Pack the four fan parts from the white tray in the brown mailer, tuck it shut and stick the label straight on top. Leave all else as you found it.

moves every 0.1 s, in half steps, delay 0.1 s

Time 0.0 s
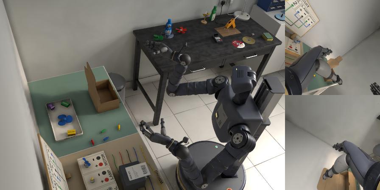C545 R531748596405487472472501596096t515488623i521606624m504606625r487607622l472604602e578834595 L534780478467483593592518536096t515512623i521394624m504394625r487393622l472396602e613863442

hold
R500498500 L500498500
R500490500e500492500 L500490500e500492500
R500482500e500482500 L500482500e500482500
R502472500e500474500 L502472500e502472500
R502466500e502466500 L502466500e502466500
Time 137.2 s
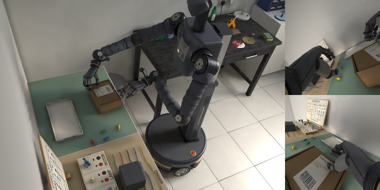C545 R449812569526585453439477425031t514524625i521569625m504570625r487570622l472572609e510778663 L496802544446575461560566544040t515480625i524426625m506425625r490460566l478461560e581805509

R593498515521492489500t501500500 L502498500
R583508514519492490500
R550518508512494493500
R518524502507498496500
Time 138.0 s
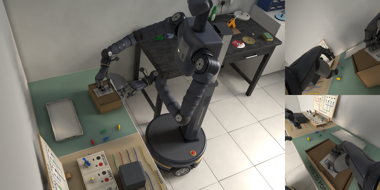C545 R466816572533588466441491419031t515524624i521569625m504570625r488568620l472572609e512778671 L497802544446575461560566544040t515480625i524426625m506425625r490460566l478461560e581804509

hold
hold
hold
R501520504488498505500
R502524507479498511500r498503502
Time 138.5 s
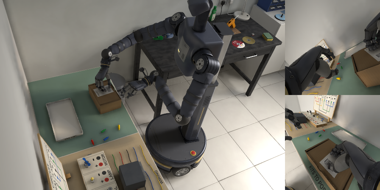C545 R465816572532588466442490419031t515524624i521569625m504570625r488568620l472572609e513779672 L497802544446575461560566544040t515480625i524426625m506425625r490460566l478461560e581804509

R502524507485500509500
R501518502
R501502496r498504503
R503486488e491488502
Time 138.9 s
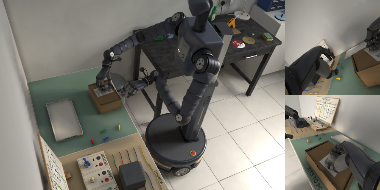C545 R466816573526587457443478421029t515525624i521569625m504570625r487569621l472572609e516782674 L497802545446575461560567544040t515480625i524426625m506425625r490460566l478461560e581804509

R512484474r499504502e489490493
R519492465r501500500
R514516475r501498498
R505532489
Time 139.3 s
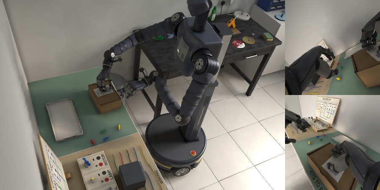C545 R469815568527587458443479420031t515524625i521569625m504570625r487572623l472572609e514781672 L497802544446575461560566544040t515480625i524426625m506425625r490460566l478461560e581805509

R500528498
R501522502503500497500r500500501
R500518500513500489500
R499516496523500481500
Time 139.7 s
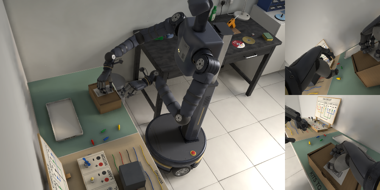C545 R468816567527587458443479421030t516525624i521569625m504570625r488571621l472572609e514781670 L497802545446575461560567544040t515480625i524426625m506425625r490460566l478461560e581805509

R500516498521500482500
R501516502
R502502511
R495486521r498500502
